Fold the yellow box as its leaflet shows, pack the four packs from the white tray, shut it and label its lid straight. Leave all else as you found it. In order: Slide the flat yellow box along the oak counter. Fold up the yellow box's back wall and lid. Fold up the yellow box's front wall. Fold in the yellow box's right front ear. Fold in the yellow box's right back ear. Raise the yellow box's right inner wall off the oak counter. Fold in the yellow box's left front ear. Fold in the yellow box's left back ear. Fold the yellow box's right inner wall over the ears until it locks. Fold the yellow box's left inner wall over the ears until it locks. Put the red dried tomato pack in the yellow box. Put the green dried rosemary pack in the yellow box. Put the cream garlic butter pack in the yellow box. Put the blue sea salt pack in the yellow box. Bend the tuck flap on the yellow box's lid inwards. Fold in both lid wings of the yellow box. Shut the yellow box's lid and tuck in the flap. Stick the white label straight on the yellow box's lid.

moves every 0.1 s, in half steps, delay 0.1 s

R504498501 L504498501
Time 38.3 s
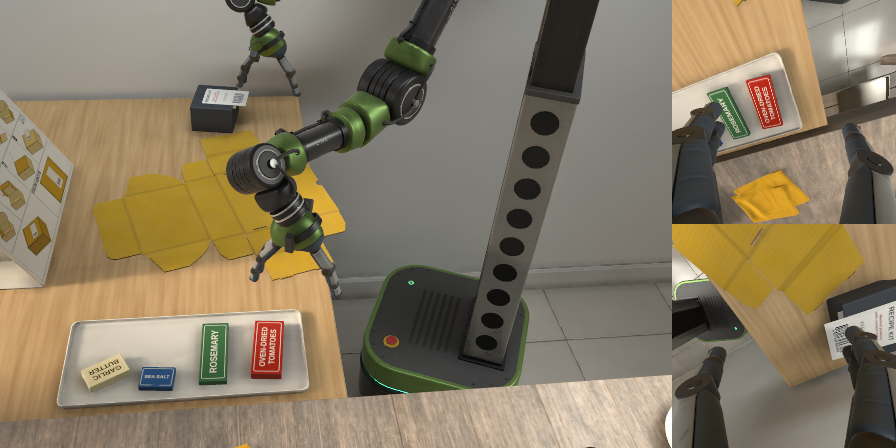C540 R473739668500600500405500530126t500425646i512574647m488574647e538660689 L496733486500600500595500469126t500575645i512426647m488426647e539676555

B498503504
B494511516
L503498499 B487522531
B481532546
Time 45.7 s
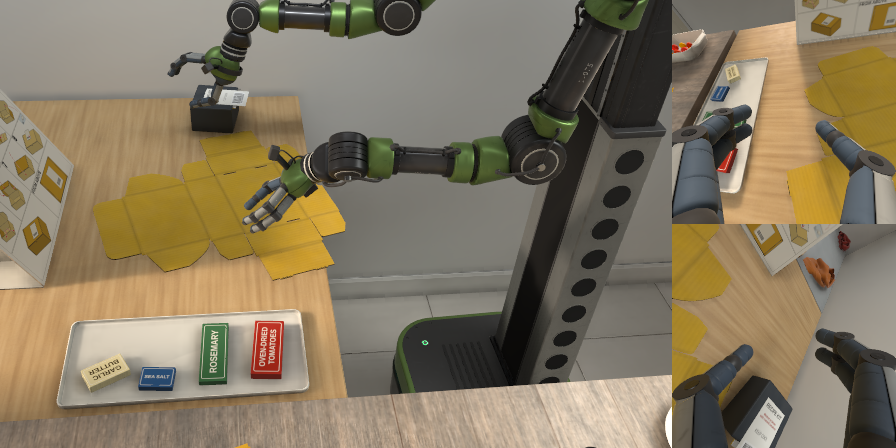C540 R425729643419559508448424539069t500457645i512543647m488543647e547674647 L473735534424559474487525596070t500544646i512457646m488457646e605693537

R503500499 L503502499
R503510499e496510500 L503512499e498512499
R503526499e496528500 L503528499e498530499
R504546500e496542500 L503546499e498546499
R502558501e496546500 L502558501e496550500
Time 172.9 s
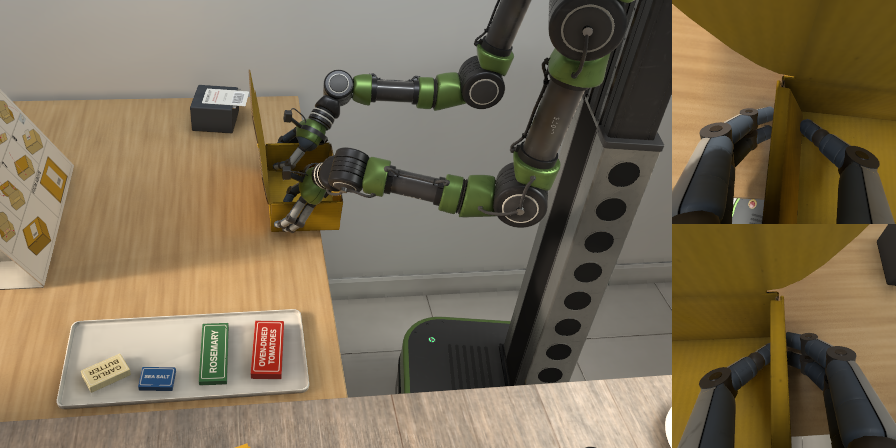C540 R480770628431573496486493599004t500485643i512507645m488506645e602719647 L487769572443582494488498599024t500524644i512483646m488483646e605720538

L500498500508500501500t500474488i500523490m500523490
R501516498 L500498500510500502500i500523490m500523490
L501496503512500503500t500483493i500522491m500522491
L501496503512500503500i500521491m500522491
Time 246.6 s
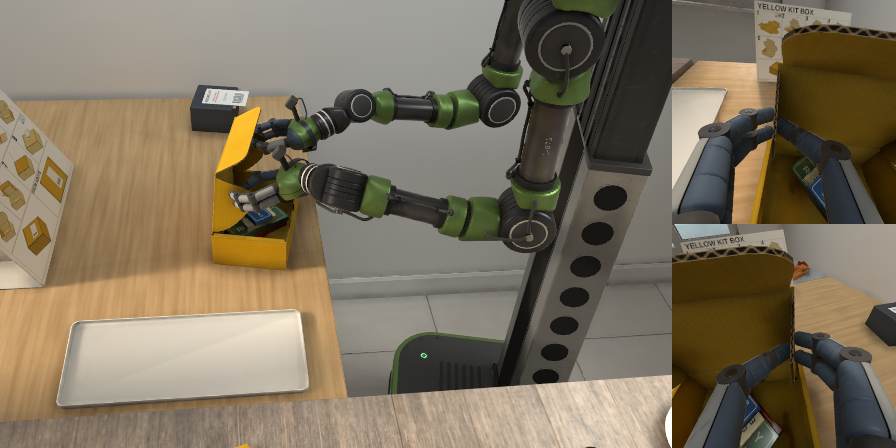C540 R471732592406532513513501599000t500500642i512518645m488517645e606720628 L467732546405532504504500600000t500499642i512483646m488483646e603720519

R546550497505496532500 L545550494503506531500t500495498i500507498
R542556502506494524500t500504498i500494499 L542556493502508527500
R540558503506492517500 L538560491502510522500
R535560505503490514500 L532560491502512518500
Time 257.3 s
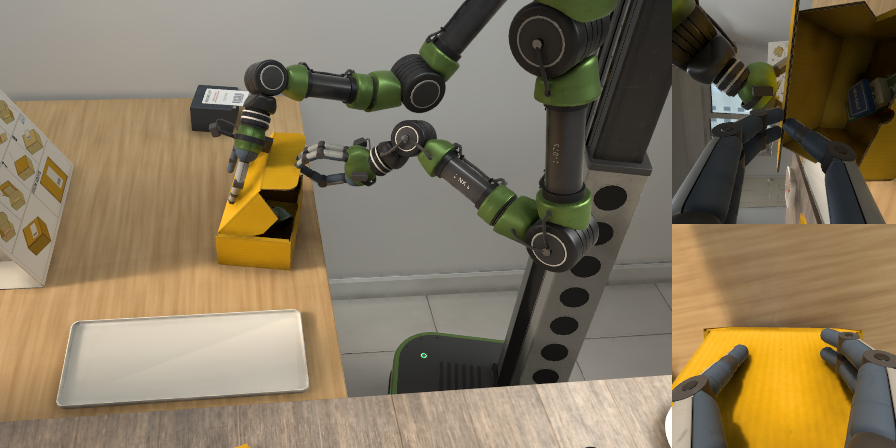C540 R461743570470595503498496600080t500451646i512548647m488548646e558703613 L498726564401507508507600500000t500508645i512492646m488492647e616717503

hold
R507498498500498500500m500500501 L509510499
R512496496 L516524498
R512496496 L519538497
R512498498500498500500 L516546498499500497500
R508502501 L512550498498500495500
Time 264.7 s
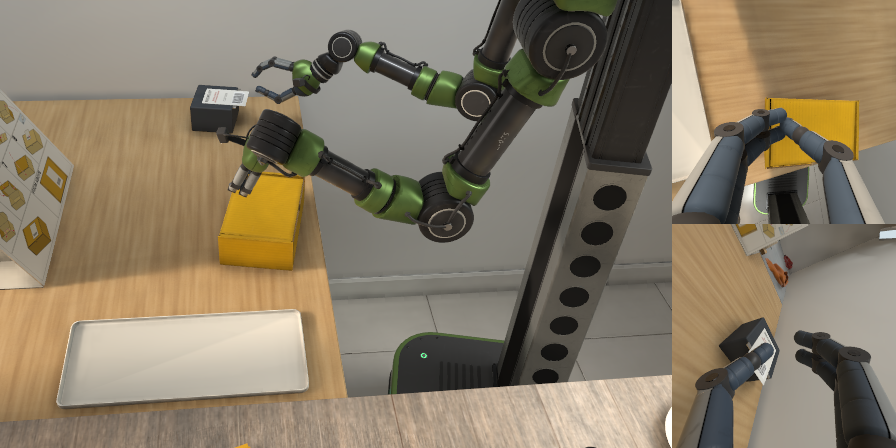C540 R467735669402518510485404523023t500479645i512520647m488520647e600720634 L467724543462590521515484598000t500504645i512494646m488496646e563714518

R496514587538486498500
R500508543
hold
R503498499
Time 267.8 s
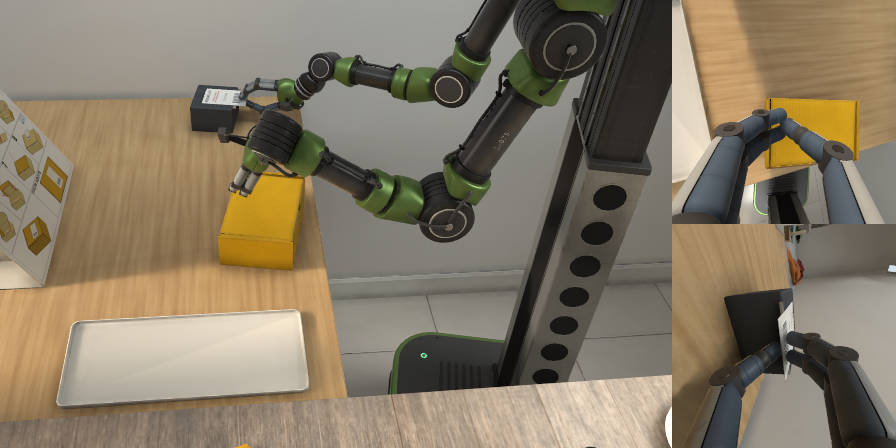C540 R457758682402517505483402501001t500491646i512510647m488508647e586716642 L467724543461590521515484598000t500504645i512494646m488496646e564714518

Rt500503498i500498499m500497498
Rt500506496i500497497m500495496
Rt500508495i500496497m500493496
hold
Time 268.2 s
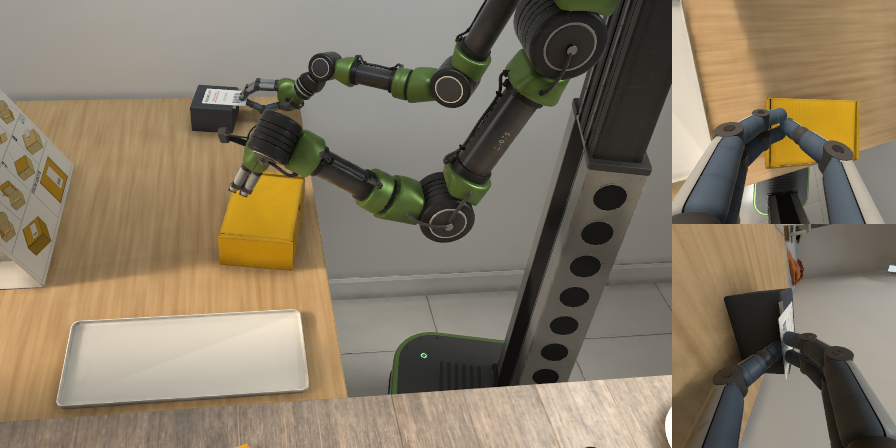C540 R457757682402517505483402501000t500493646i512507647m488507647e586716642 L467724543461590521515484598000t500504645i512494646m488496646e564714518

R503498499t500507497i500495498
hold
hold
R506488500
R509478499
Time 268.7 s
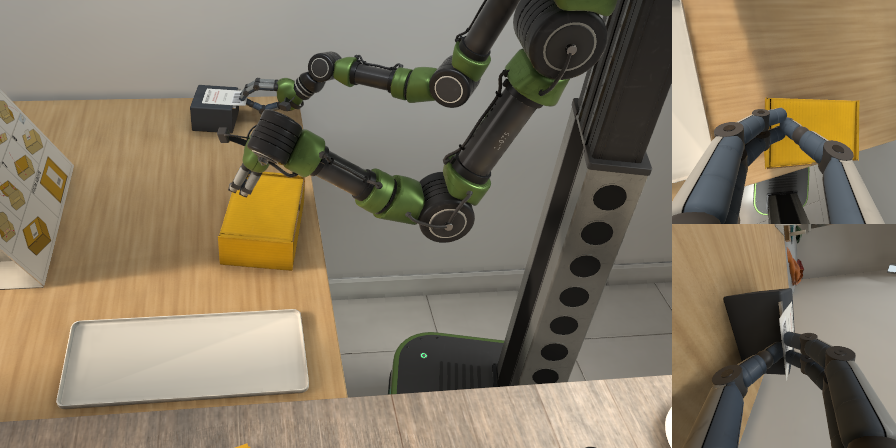C540 R457757682402517505483402501000t500493645i512507646m488507647e586716642 L467724543461590521515484598000t500504645i512494646m488496646e564714518

R513466499
R518460498
R518450498
R518444498
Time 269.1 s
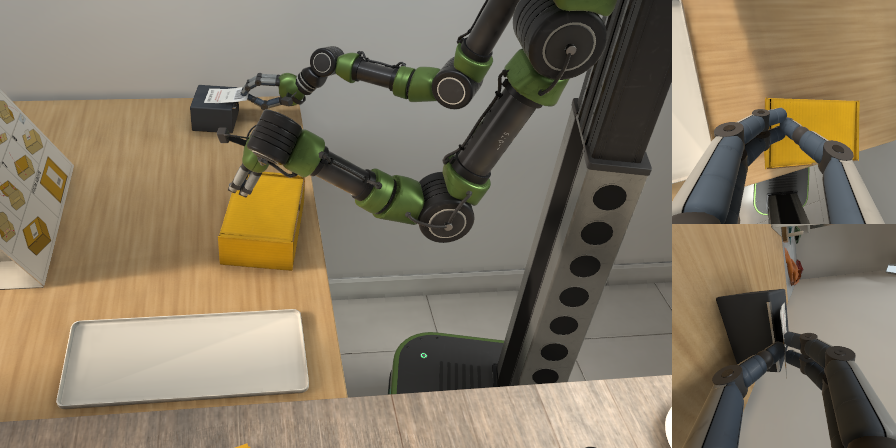C540 R458754682402518505483402501000t500494645i512507646m488507646e588717641 L467724543461590521515484598000t500504645i512494646m488496646e564714518

R520436499
R523430496
R526432484
R527440465
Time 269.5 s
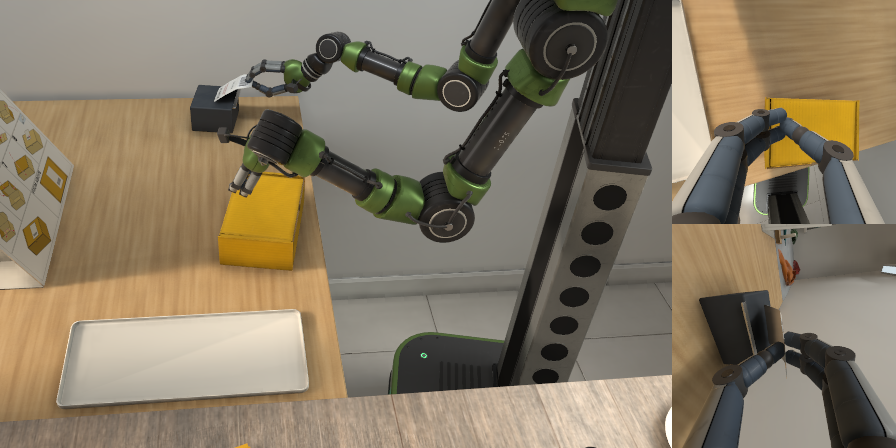C540 R462742682402518505482402501000t500494645i512507646m488507646e591718640 L467724543461590521515484598000t500504645i512494646m488496646e564714518

R525458437
R524474413
R522490395
R523496387
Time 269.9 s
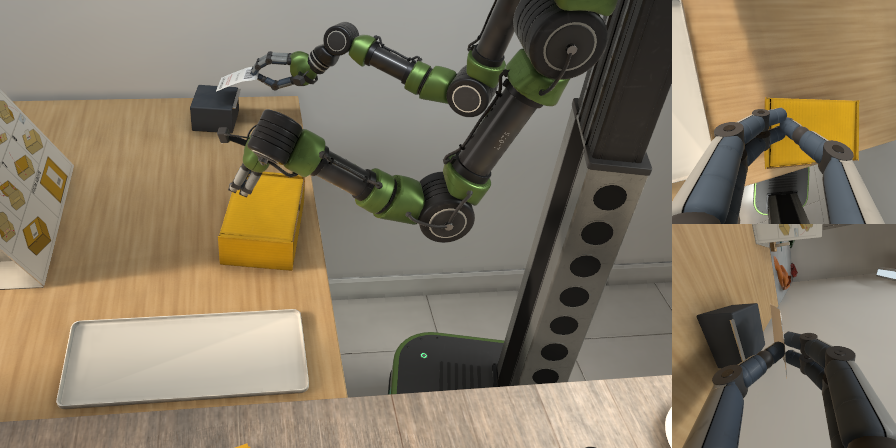C540 R466734672402518505482402501000t500494645i512507646m488507646e596719636 L467724543461590521515484598000t500504645i512494646m488496646e564714518

R523498382499500502500
R523498382
R521498381500502500500
R523498382
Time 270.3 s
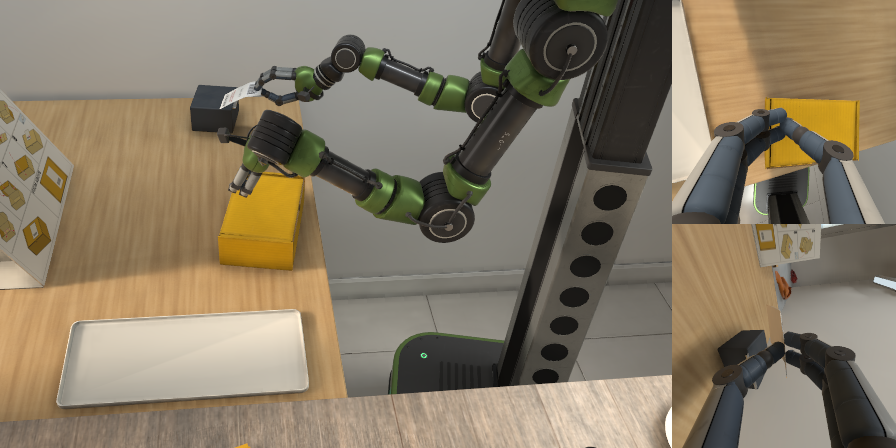C540 R470734652402517506483401501000t500494645i512507646m488507646e605720631 L467724543461590521515484598000t500504645i512494646m488496646e564714518

R523498382
R523500382
R522500384
R522500384499500502500
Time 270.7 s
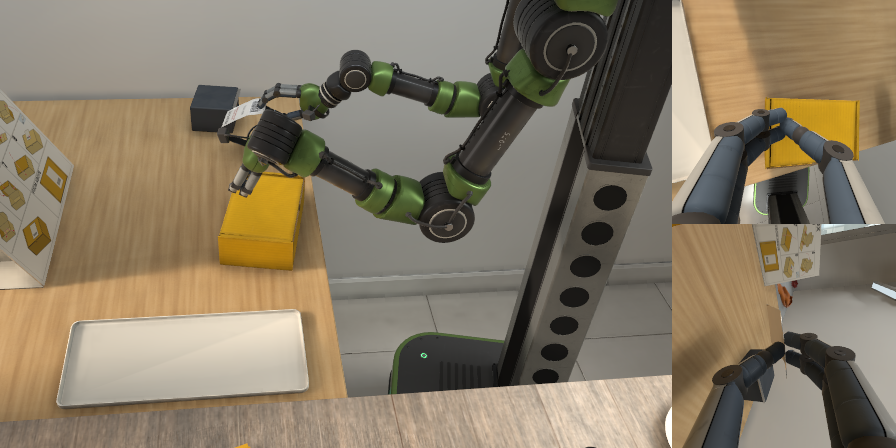C540 R473734631402518507482402501000t500494645i512507646m488507646e610720630 L467724543461590521515484598000t500504645i512494646m488496646e564714518

R523498382
R521498381
R521498381500500500500
R520498383
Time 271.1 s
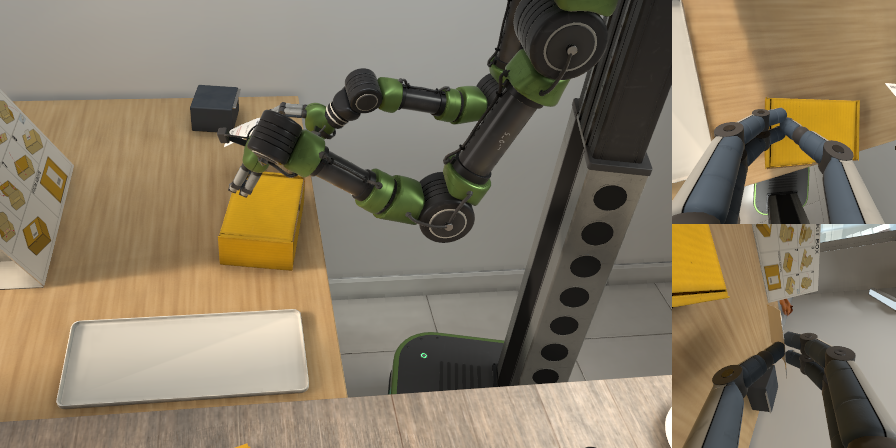C540 R477734610402517507483401501000t500494645i512507646m488507646e611720630 L467724543461590521515484598000t500504645i512494646m488496646e564714518

R523500382
R524500385498500499500
R523502393499500497500
R521508405500500496500
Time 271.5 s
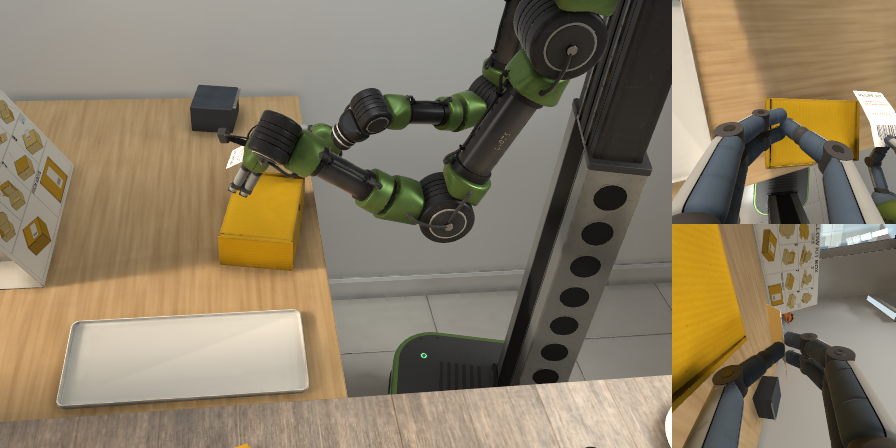C540 R481734589402517508483401501000t500494645i512507646m488507646e607720627 L467724543461590521515484598000t500504645i512494646m488496646e564714518

R519518426498500493500
R518526445500500489500i500494498
R516536470500500485500
R514542486498500482500
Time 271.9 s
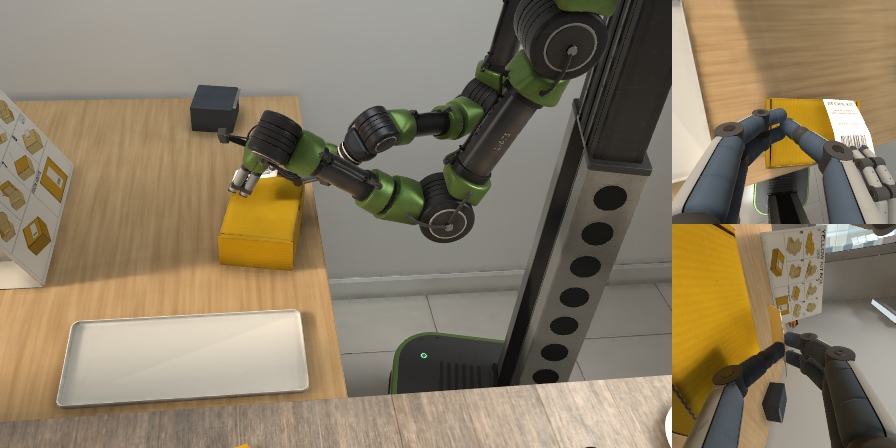C540 R483736576402520508480402502000t500494645i512507646m488507646e602720623 L467724543461590521515484598000t500504645i512494646m488496646e564714518

R514542497497500480500
R513538501497500475500
R513530501497500471500
R511524500497500469500
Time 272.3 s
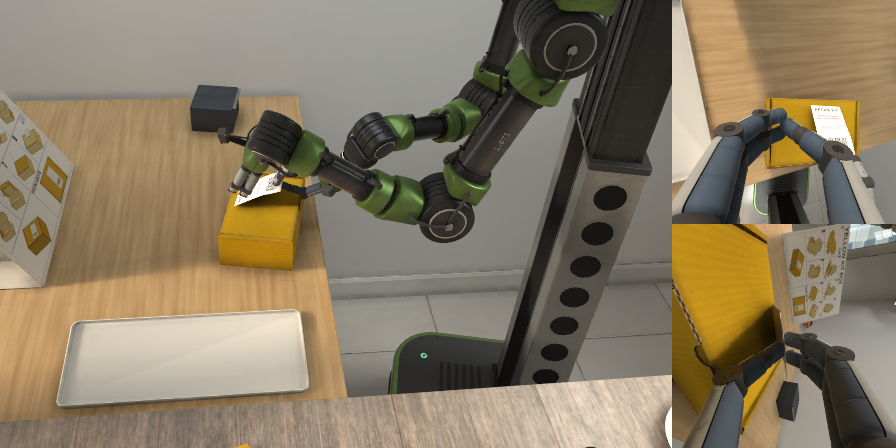C540 R486744573406533508467405503000t500494645i512507647m488507646e600719622 L467724543461590521515484598000t500504645i512494646m488496646e564714518

R511522500497498469500
R509520499497498469500
R508514501498500478500
hold
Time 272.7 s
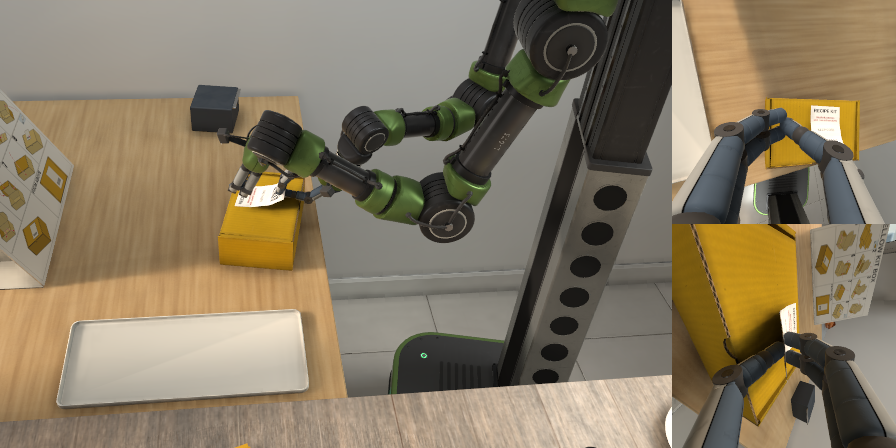C540 R488749572414550507450413504000t500494645i512507647m488507646e597719620 L467724543461590521515484598000t500504645i512494646m488496646e564714518

hold
hold
hold
hold
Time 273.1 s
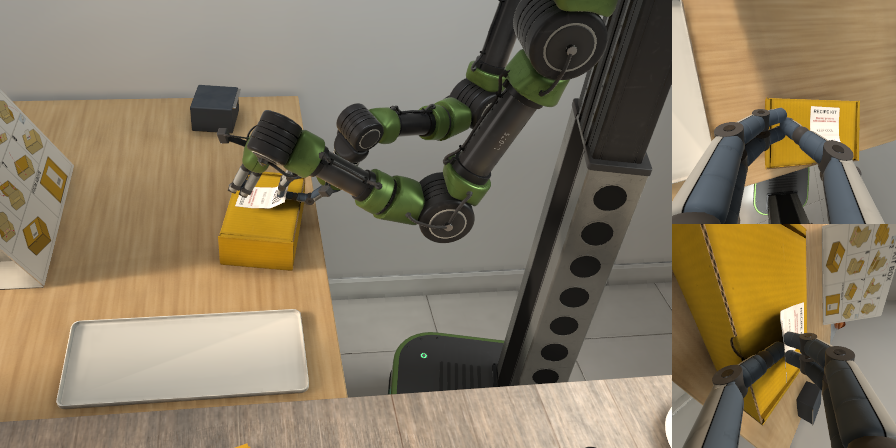C540 R488750572416554507446416505000t500494645i512507647m488507646e595718619 L467724543461590521515484598000t500504645i512494646m488496646e564714518

hold
R503498503
hold
R503500503
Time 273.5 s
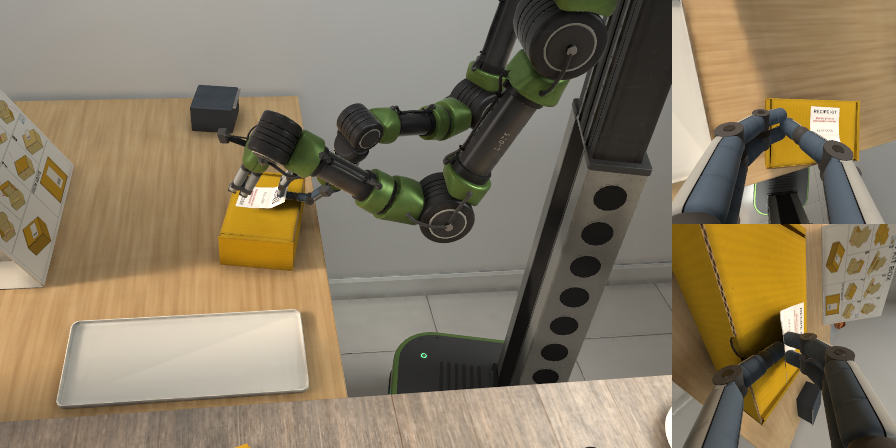C540 R488750572416554507446416505000t500494645i512507647m488507646e595718619 L467724543461590521515484598000t500504645i512494646m488496646e564714518

hold
hold
R503496503500496500500t500506498i500493497 L501520535503500493500
R506494502500494500500 L499540568505502487500
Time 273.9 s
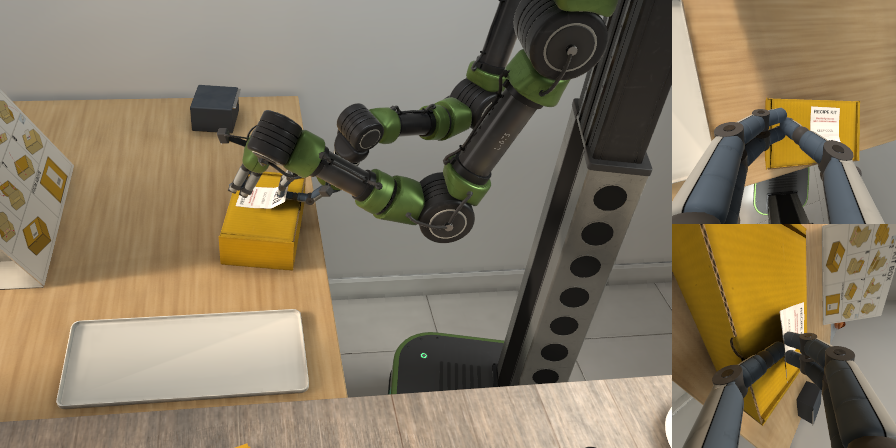C540 R488750572416554507446416504000t500494645i512507647m488507646e595718619 L467724543461590521515484597000t500504645i512494646m488496646e564714518

L497556594506502481500
L498558598506502481500
L498560598507502481500
R504498501 L498560596507504481500
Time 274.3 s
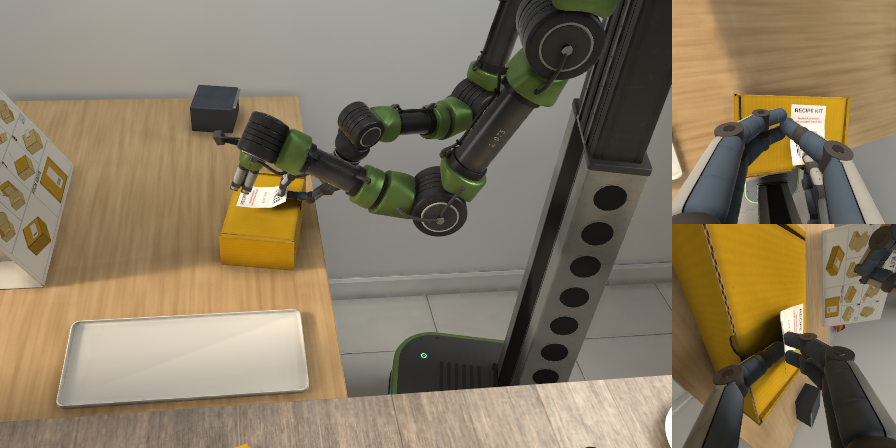C540 R489750573416554505446416503000t500493645i512507647m488506646e596719619 L466734559472593524514479597000t500504645i512494646m488496646e562713522

L498560587507504483500
L498558575505502487500
L501556548
L501550524503500497500
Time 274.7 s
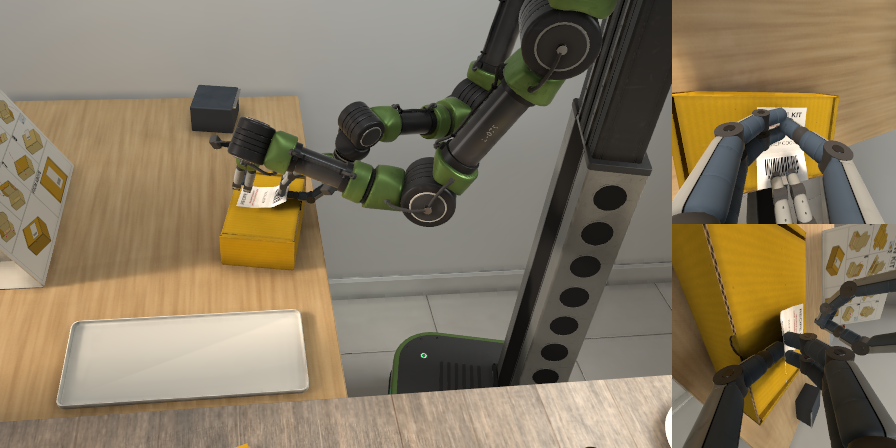C540 R489750573416554505446416503000t500493645i512507647m488506646e596719619 L466745573482594528514474596000t500504645i512494646m488496646e558712526

L502536507
L504524501
L503516499
L502514501
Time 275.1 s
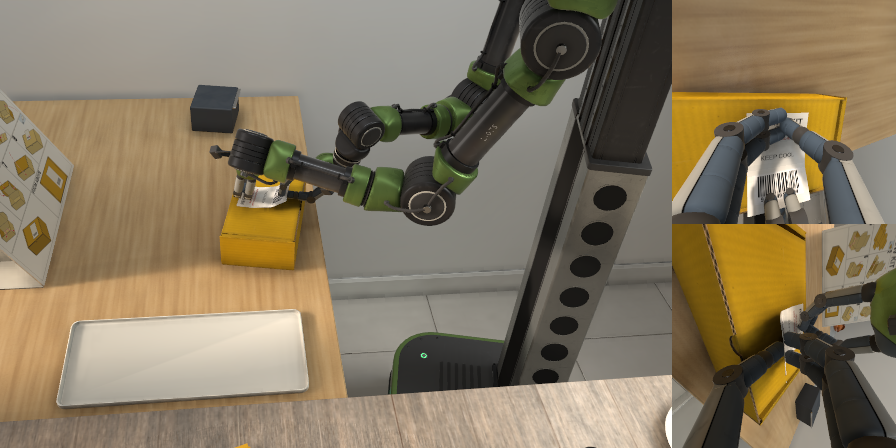C540 R489750573416554505446416503000t500493645i512507647m488506646e596719619 L465752575483594529513473595000t500504645i512494646m488496646e558712527

L502512501
Rt500505498i500495498m500496499 L504514501
Rt500502499i500498499m500499499
Rt500499500i500501500m500501500
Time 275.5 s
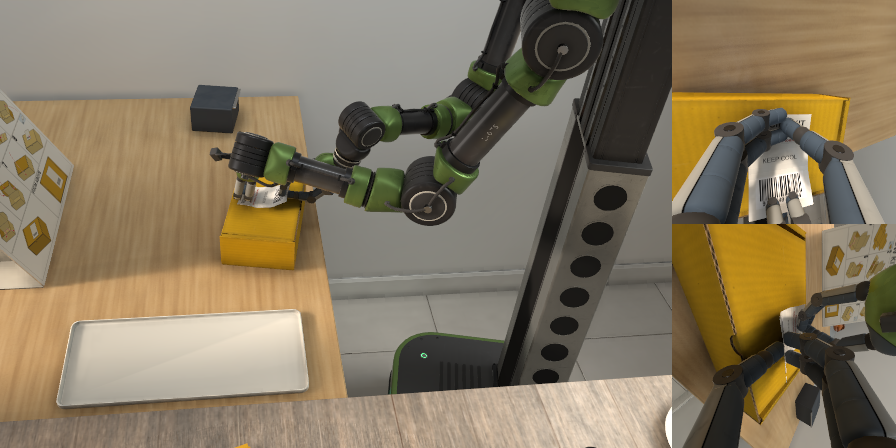C540 R489750573416554505446416503000t500493645i512507647m488507647e596719619 L465753575482594529514473595000t500505645i512494646m488498644e558711527

Rt500498500i500502500m500502500 L503510503
Rt500496500i500503500m500503500 Lt500498499
Rt500495500i500505500m500505500
Rt500492500i500505500m500506500 Lm500498502
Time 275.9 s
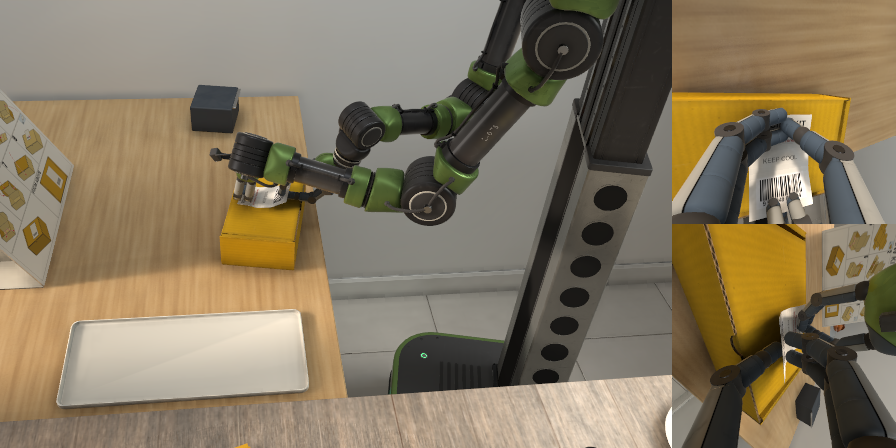C540 R489750573416554505446416503002t500490645i512510647m488509647e596719619 L465753575483594530514473595000t500505645i512495646m488499644e558711527

Rt500493500i500504500 Lt500499499
Rt500494500
hold
hold
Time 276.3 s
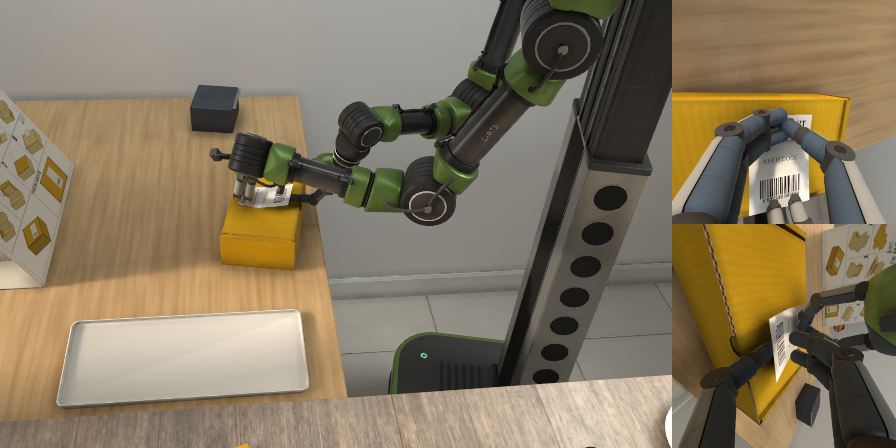C540 R489750573416554505446416503015t500482646i512514647m488514647e596719619 L465753575483594530514473595000t500506644i512495646m488499644e558711527

hold
Lm500497502
Rt500501500
Lt500499500
hold
Rt500501500
Rt500501500
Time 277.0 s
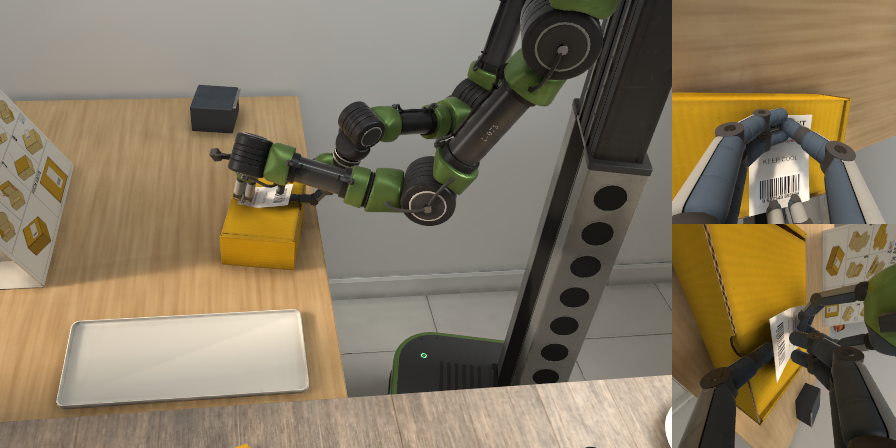C540 R489750573416554505446416503014t500483645i512514647m488514647e596719619 L465753575483594530514473595000t500506645i512495646m488499643e558711527

Rt500501500
Rt500501500
Rt500501500
Lt500499499m500496502
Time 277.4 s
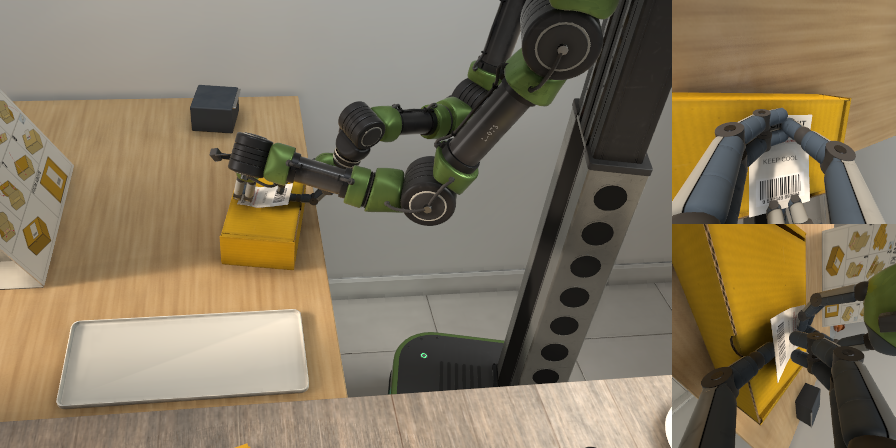C540 R489750573416554505446416503013t500484645i512514647m488514647e596719619 L465753575483594530514473595000t500506645i512495646m488499643e558711527

Rt500501500
hold
Lm500496503
hold
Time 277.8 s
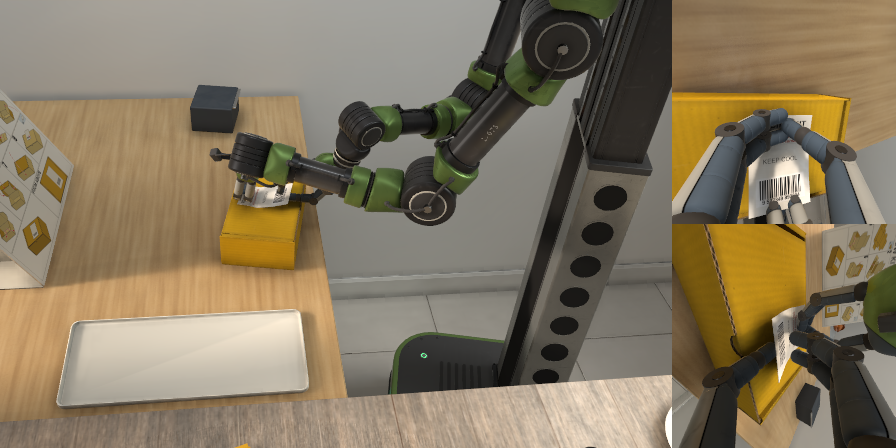C540 R489750573416554505446416503012t500485645i512514647m488514647e596719619 L465753575483594530514473595000t500506644i512495645m488498643e558711527

R499500502
Lt500499500
Lt500499500
Rt500499500 Lt500499500
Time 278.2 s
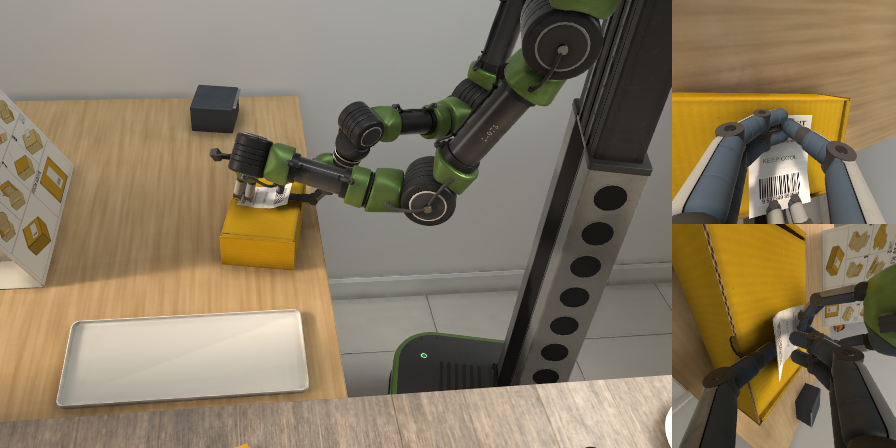C540 R489750573416554505446416503012t500485645i512514647m488514647e596719619 L465753575483594530514473595000t500506644i512495645m488499643e558711527

Lt500500499
hold
hold
R504498501
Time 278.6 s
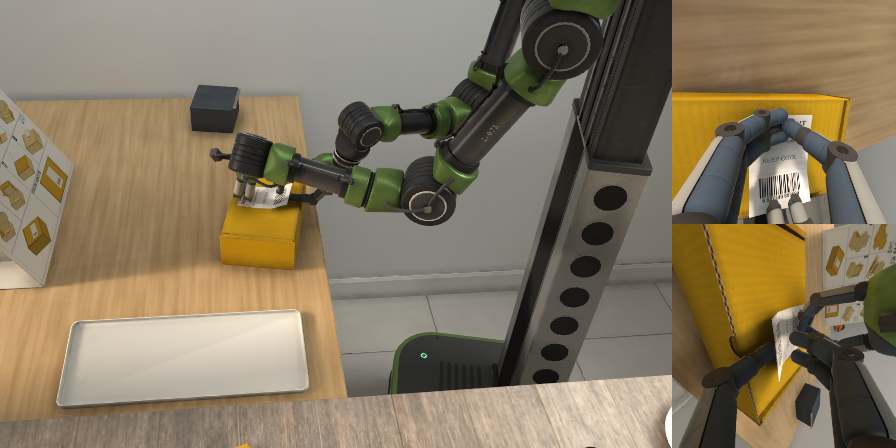C540 R489750573416554505446416503013t500484645i512514647m488514647e596719619 L465753575483594530514473595000t500507644i512496645m488499643e558711527

R508498501 Lt500499500
R511498500
R513500501
R515498500 Lm500495503
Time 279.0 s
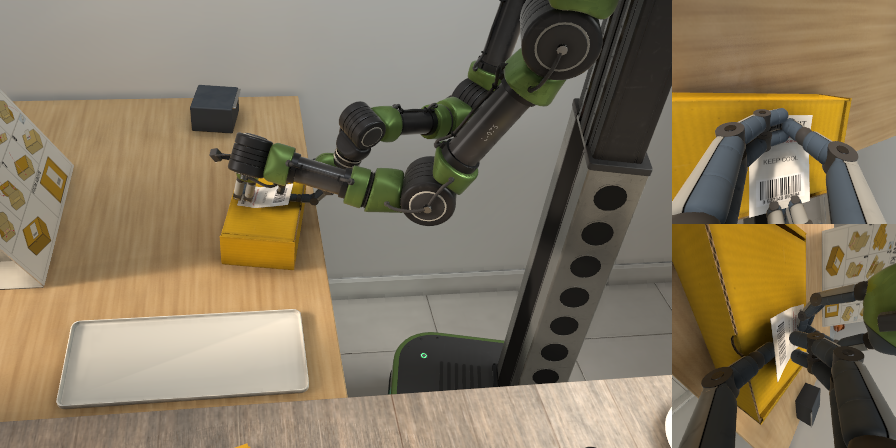C540 R489750573416554505446416503014t500484646i512514647m488514647e596719620 L465753575483594530514473595000t500507644i512496645m488499643e558711527

R518498498t500501500
R529496498499500502500
R540494497 Lt500498500i500501500m500496503
R549494496500498504500t500501499 Lt500494498i500503499m500499502
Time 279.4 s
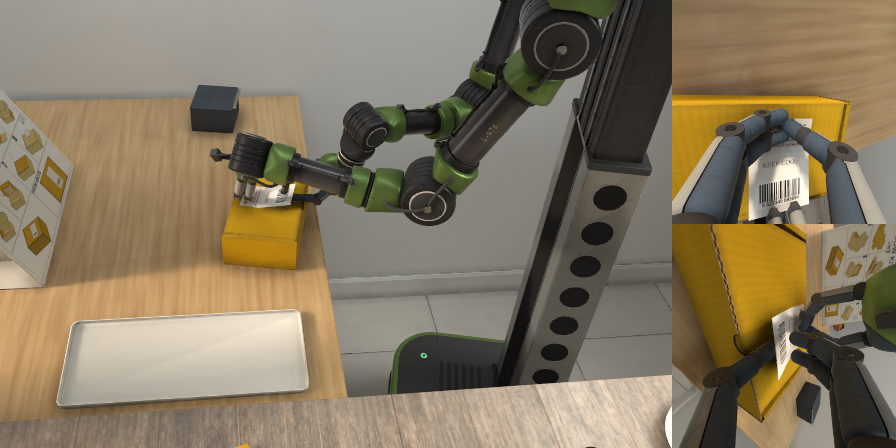C540 R492750573416554505446416503013t500484646i512514647m488514647e598719620 L466753575483594530514472595000t500507644i512496645m488500642e558712527

R549492496500498504500 Lt500492497m500500501
R538494498500500504500
Li500503499m500500501
Lm500501501
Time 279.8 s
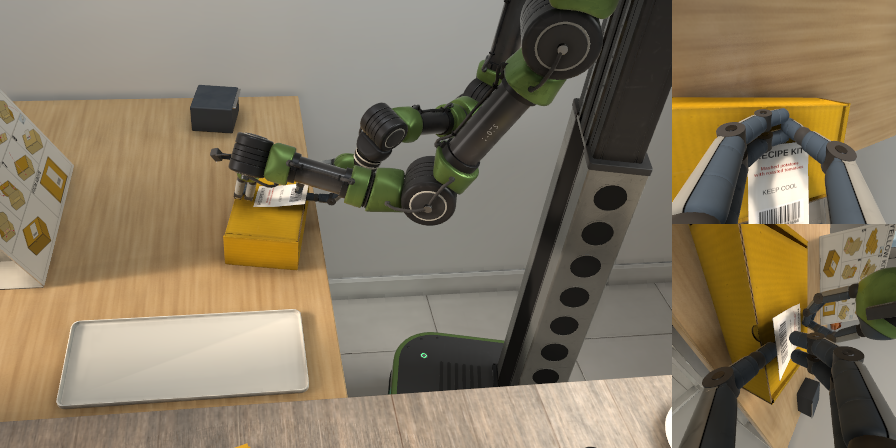C540 R499749572414552505449414503012t500485645i512514647m488514647e603720624 L466753575483594530514472595000t500505644i512497645m488500643e558712527

Lt500493498
hold
L502504501
L502490501t500492497m500502500
L500474500
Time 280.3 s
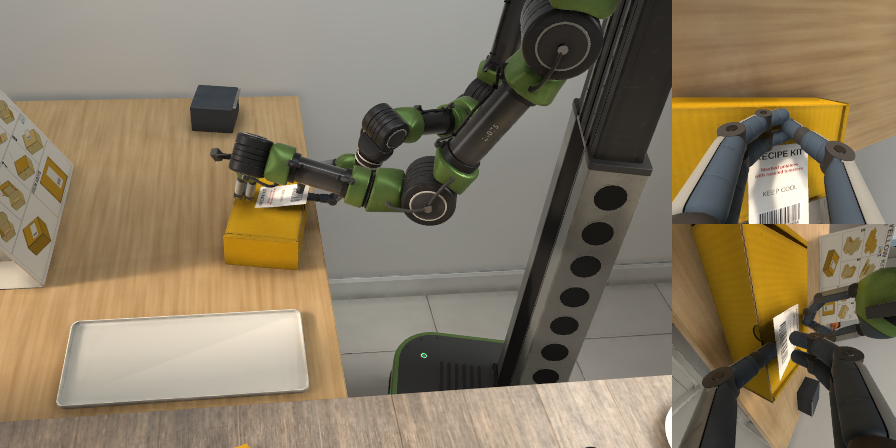C540 R500749572414551505449414503012t500485645i512514647m488514647e604720624 L466753575483594530514472595000t500505644i512497645m488500643e558711527

L498460493m500502500
L497452486
R500500500t500499500 L497460481
R496500500 L496472483
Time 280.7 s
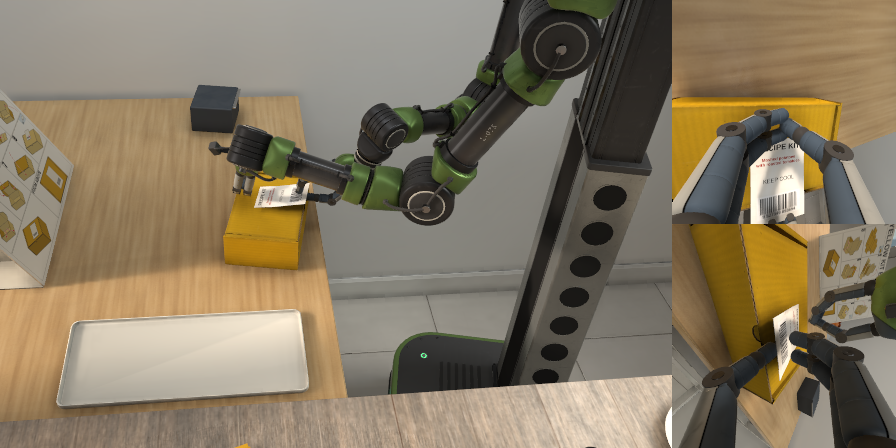C540 R499749572414552505449414503012t500485645i512514647m488514647e604720624 L465748574483594529513473595000t500504644i512496646m488498645e557711527

R488502502500498500500 L498484488
R486500503
R483502504 Lt500499500i500499500m500500501
R484500502500498500500
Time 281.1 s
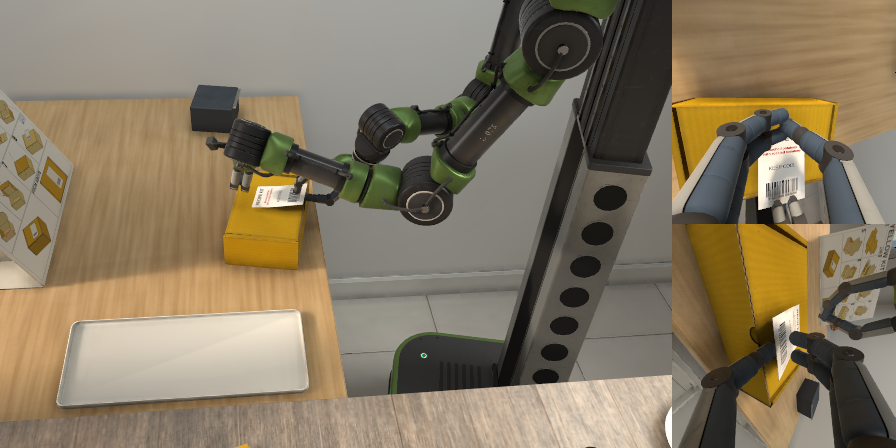C540 R498749572414552505449414503013t500484645i512514647m488514647e603720623 L464744572483594529513473595000t500504644i512496646m488498645e556711526

R486500503
R486500503
R486500503 Li500501500
R486500503500498500500 L502500501
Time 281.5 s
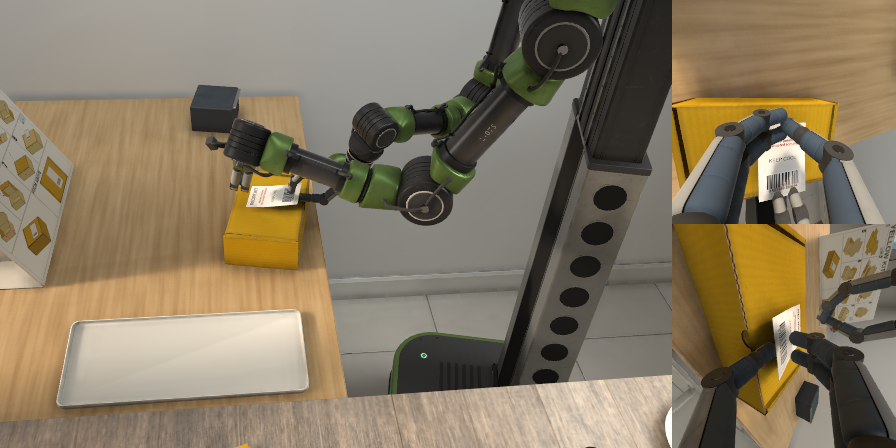C540 R494749572414552504448414502013t500484645i512514647m488514647e601720622 L464744572483594529513473595000t500505645i512495646m488497646e556711526

R490500503
Rt500501500
hold
Lm500500499
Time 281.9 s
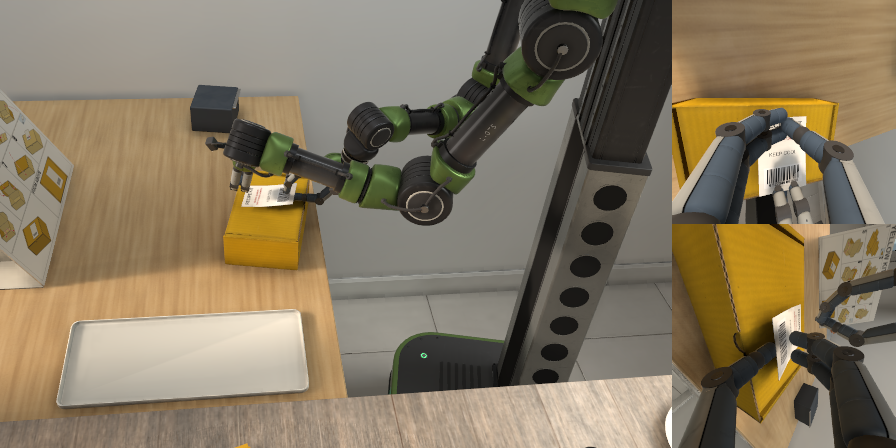C540 R492749573415552503448414502013t500484645i512514647m488514647e600719622 L464744572483594529513473595000t500505645i512495646m488497646e556711526

hold
hold
Rt500500501
L502508505
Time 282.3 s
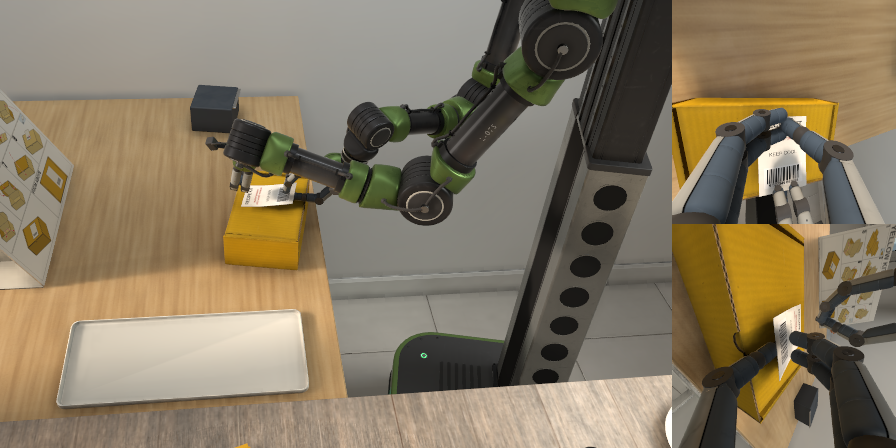C540 R492749573414552503448414502012t500485645i512514647m488514647e600719622 L464744572483594529513473595000t500505645i512495646m488497645e556711526

L505522515
L506534522
Rt500499500 L506536522
L505530515
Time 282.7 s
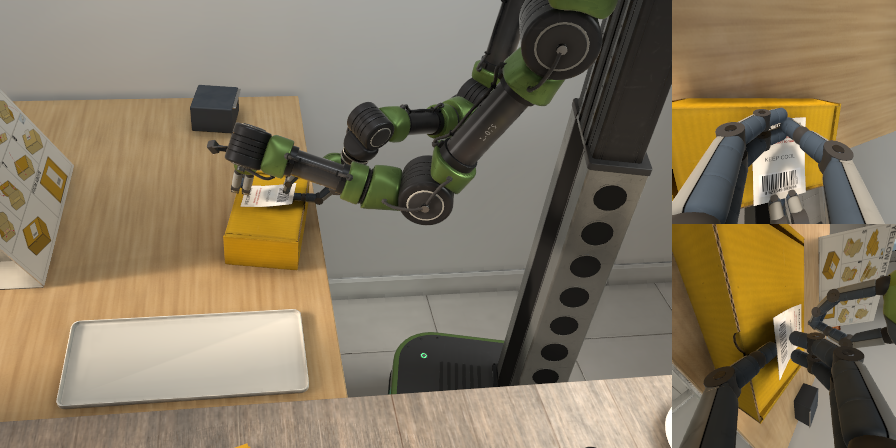C540 R492749573414552503448414502012t500485646i512514647m488514647e600719622 L465748574483594529513473595000t500505645i512495646m488497645e557711527

Rt500499499 L503522508
Rt500500499 L503516503t500499499
L502514501
L502512501
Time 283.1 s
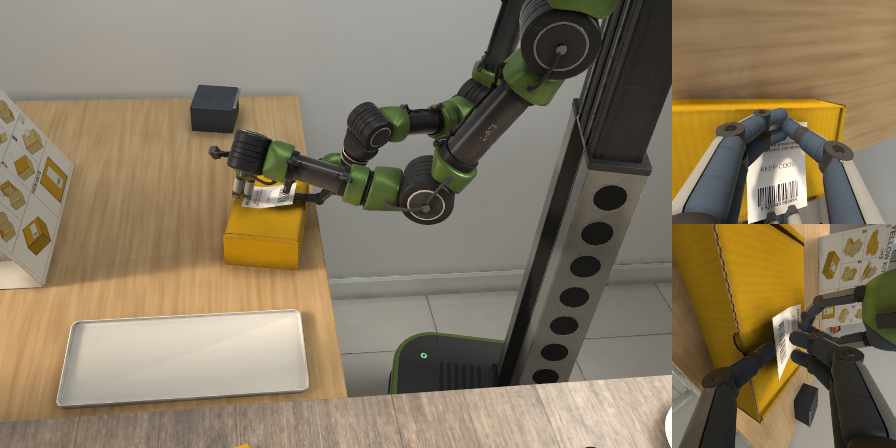C540 R492749573414552503448414502013t500484645i512514647m488514647e600719622 L465752576483594529513473595000t500505645i512495646m488498645e557711527

Lm500499501
L504510501m500498502
L506508502t500497499i500502499m500499502
L510508502t500493497i500504498m500501501
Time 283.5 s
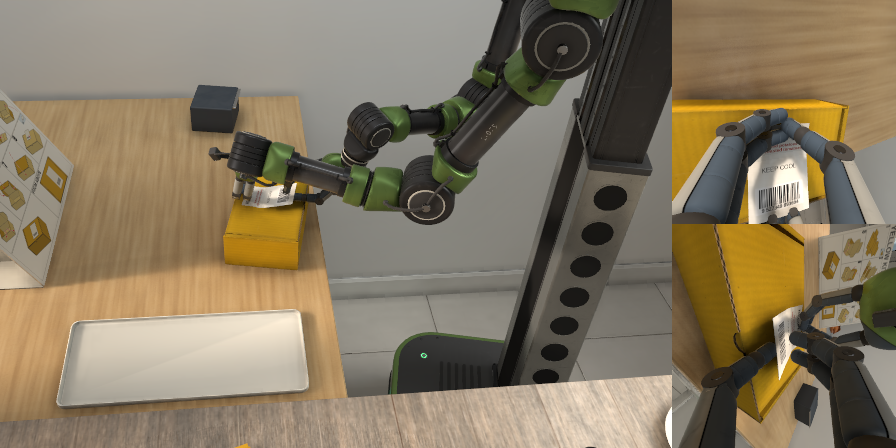C540 R492749573414552503448414502013t500484645i512514647m488514647e600719622 L465753575483594529514473595000t500506645i512495646m488499643e557711527

L518510503t500492496i500505497m500502500
L525510501i500504498
L528510500
Rt500501500 L529508498t500492497m500502500
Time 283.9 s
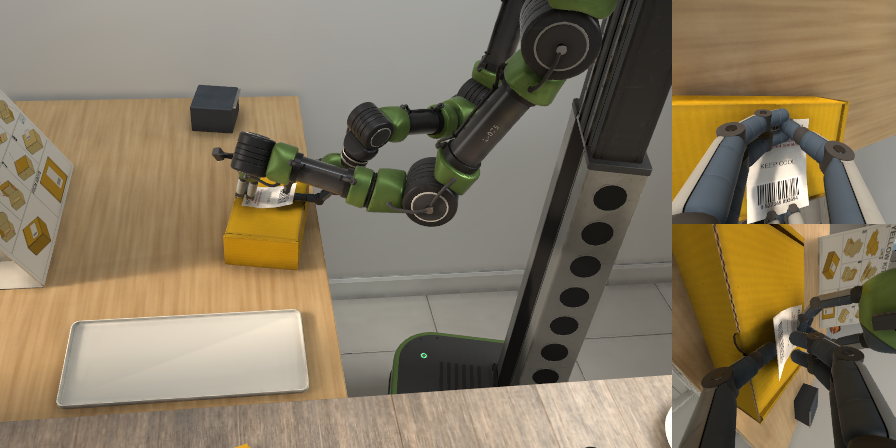C540 R492749573414552503448414502013t500484645i512514647m488514647e600719622 L467753576482594530513473595000t500504644i512497645m488500643e559712527

L529508498
L527508498
L526510500
L526510500
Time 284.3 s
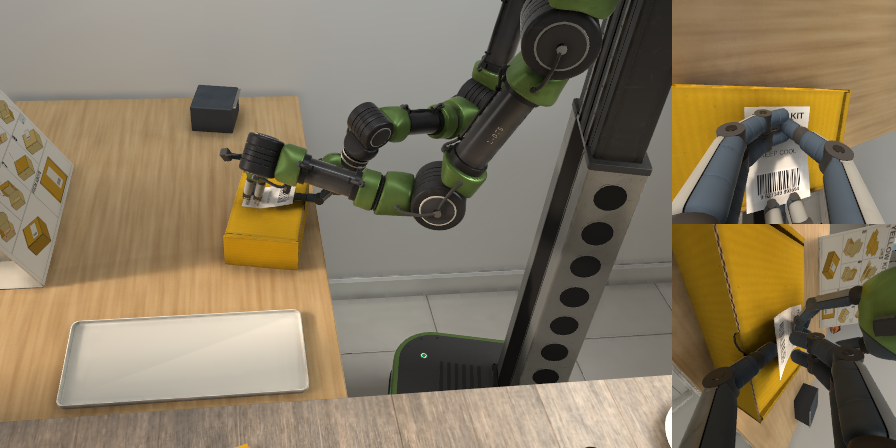C540 R492749573414552503448414502012t500485645i512514647m488514647e600719622 L471753575482594530514472595000t500504644i512497645m488500644e563714526

Rt500499500 L529510498
L527510498
L524512499
L515514500
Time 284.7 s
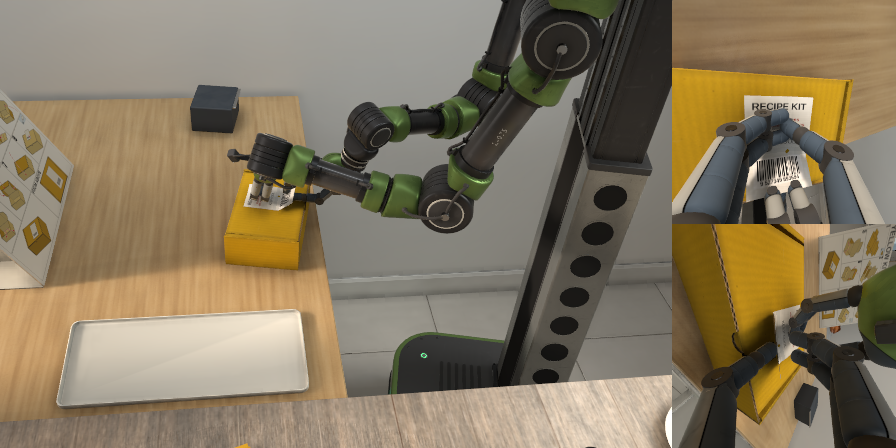C540 R492749573414552503448414502013t500484645i512514647m488514647e600719622 L475753575482594530513472595000t500504644i512497645m488500644e566715526

L513518501
L509518499
hold
Rt500501500
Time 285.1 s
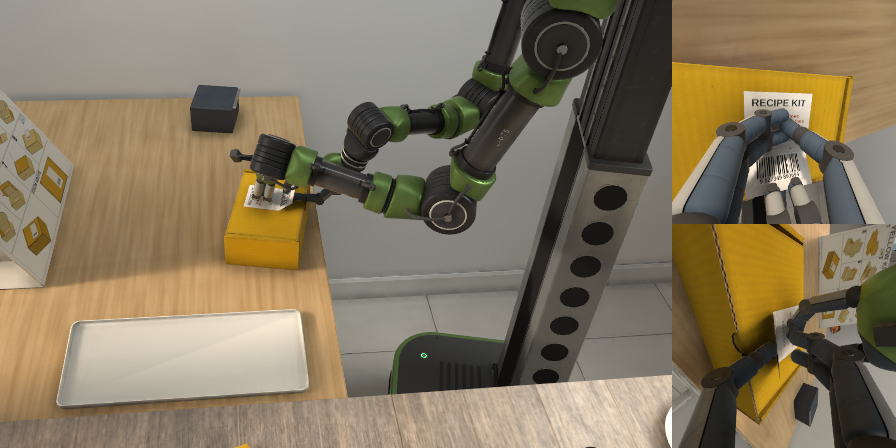C540 R492749573414552503448414502013t500484645i512514647m488514647e600719622 L475753575482594530514472595000t500504644i512497645m488500643e567715526

hold
hold
hold
R504500500
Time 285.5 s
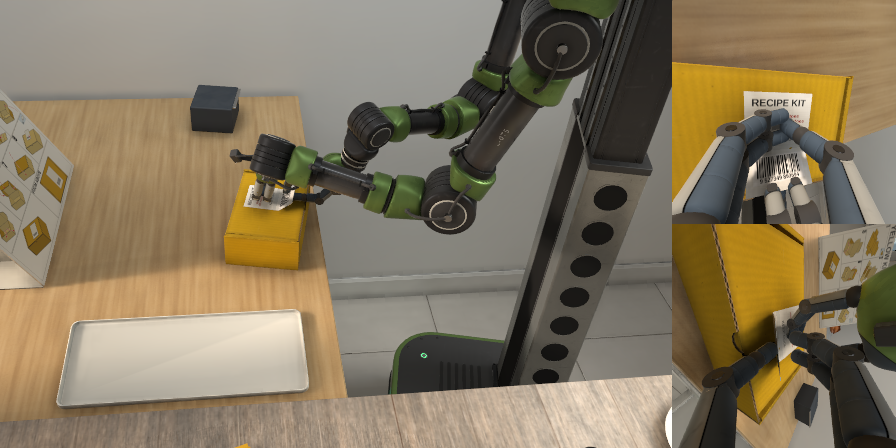C540 R492749573414552503448414502013t500484645i512514647m488514647e600719622 L475753575482594530514472595000t500504644i512497645m488500643e567715526

R506500500
R509498499
R511498500t500501500
R513498499
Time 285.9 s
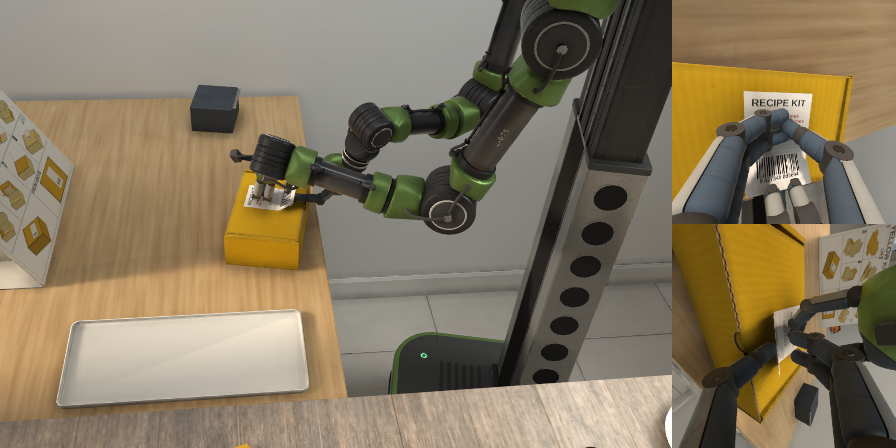C540 R493750573414552503448414502014t500483646i512514647m488514647e600719622 L475753575482594530514472595000t500504644i512497645m488500643e567715526

R513498499
R513498499t500503499
R515496500t500504498
R515496500
